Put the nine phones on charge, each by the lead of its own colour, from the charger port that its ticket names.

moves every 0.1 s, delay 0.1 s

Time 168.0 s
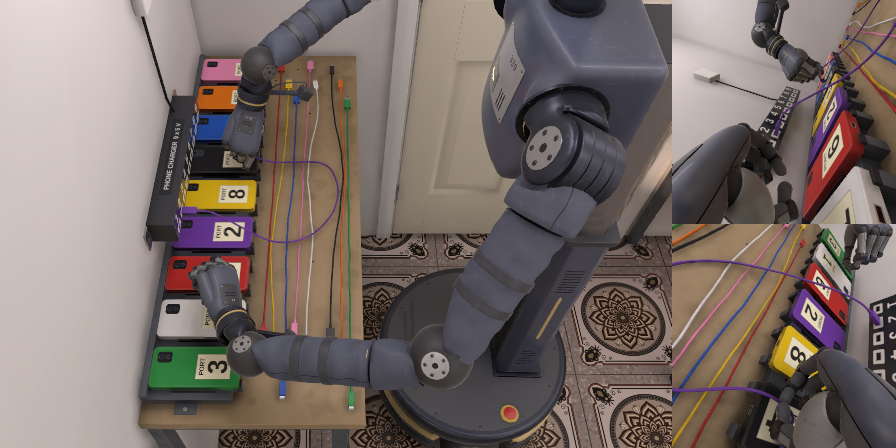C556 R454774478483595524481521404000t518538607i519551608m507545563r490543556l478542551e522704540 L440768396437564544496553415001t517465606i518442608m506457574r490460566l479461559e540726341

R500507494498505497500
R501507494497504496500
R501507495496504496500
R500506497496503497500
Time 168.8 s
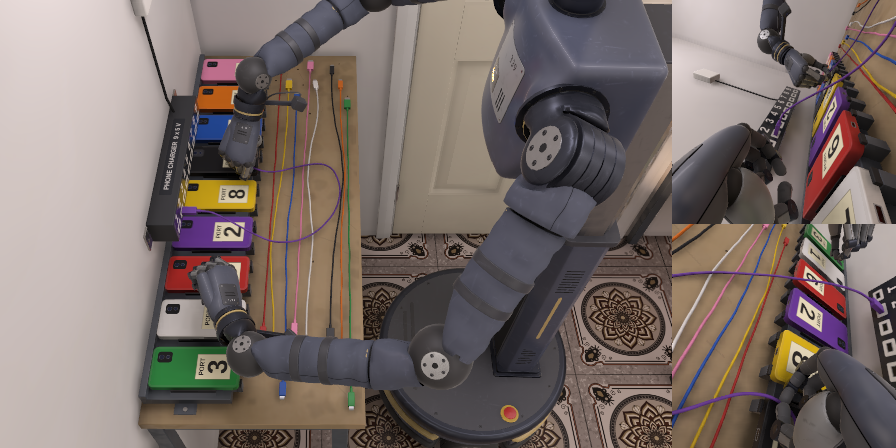C556 R454780474494598518473516405000t518538607i519551608m507545563r490543556l478542551e521707535 L440768396437564544496553415001t517465606i518442608m506457574r490460566l479461559e540726341

hold
hold
R502500501500499500500
R504500503499499500500
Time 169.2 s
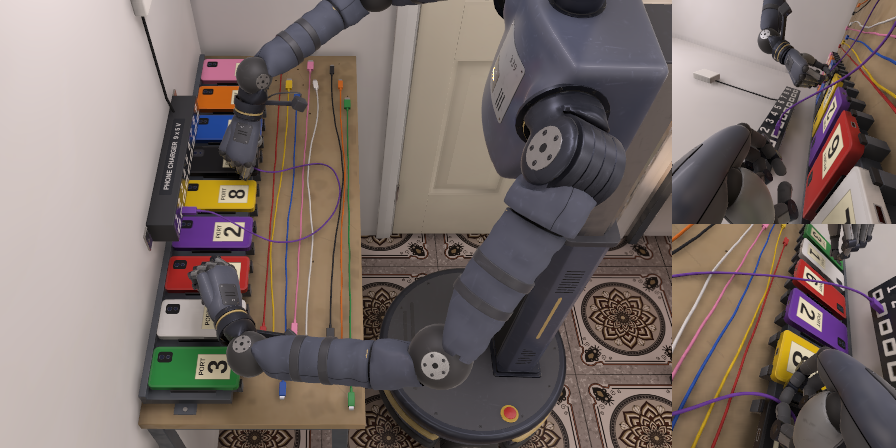C556 R454780474494598518473515405000t518538607i519551608m507545563r490543556l478542551e521708536 L440768396437564544496553415001t517465606i518442608m506457574r490460566l479461559e540726341

R506500505498499500500
R507499506497498500500e505498510
R507499507497497501500
R506500508497497501500
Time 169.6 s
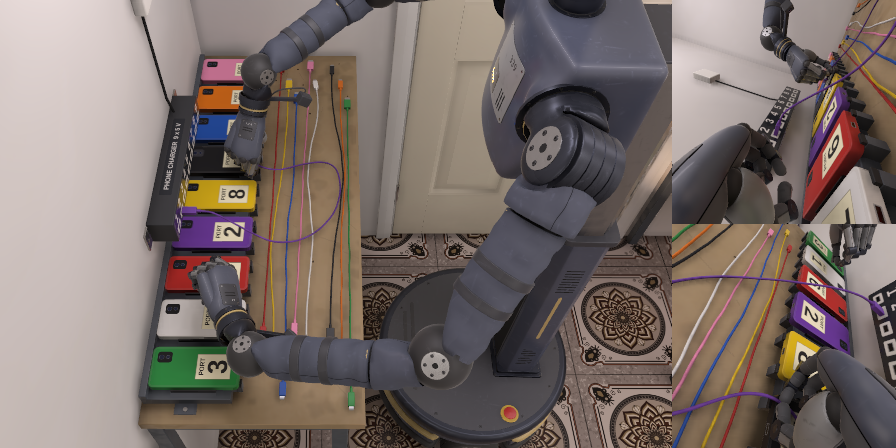C556 R457779476493599514476512404000t518538607i519551608m507545563r490543556l478542551e523707539 L440768396437564544496553415001t517465606i518442608m506457574r490460566l479461559e540726341

R507501507497498500500
R506501508498498500500
R505501508498497501500
R505501509497497501500
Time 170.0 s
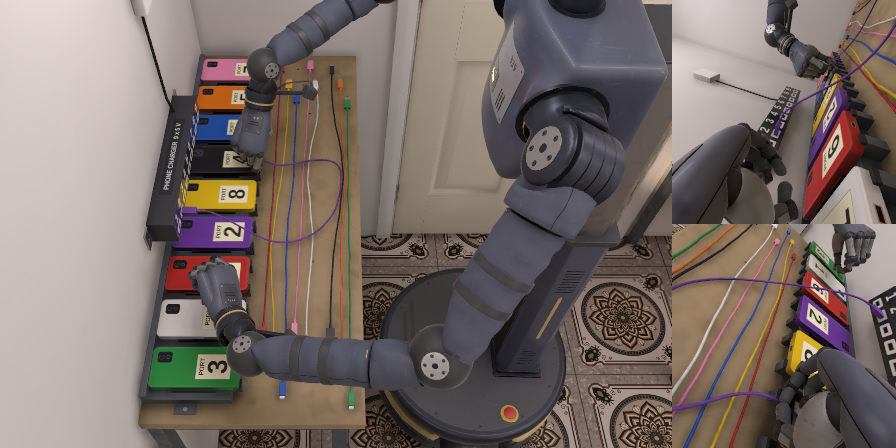C556 R459780479492599510479508403000t518538607i519551608m507545563r490543556l478542551e526708543 L440768396437564544496553415001t517465606i518442608m506457574r490460566l479461559e540726341

R504501507497498500500
R503501505
R501500502500499500500
hold
